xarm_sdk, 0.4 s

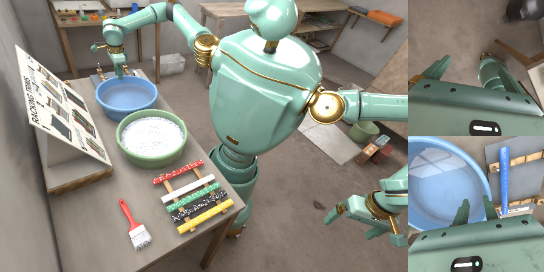R 242 -622 905, 0 0 -100, -35 -94 0, 32. L 300 470 936, 1 0 -100, 34 -94 0, 110. Base. Camera 823 216 1520, -63 -33 -70, -59 79 15
right.set_servo_cartesian([241.8, -621.6, 904.7, 179.9, 0.2, -20.7])
right.set_gripper_position(246)
left.set_servo_cartesian([299.6, 470.4, 935.8, 179.9, -0.5, 19.7])
left.set_gripper_position(850)
base.move(0.0, 0.0, 0.0)

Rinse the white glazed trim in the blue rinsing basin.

right.set_servo_cartesian([295.9, -537.8, 904.8, 180.2, 0.1, -20.6])
left.set_servo_cartesian([299.9, 470.5, 935.8, 179.8, -0.4, 19.7])
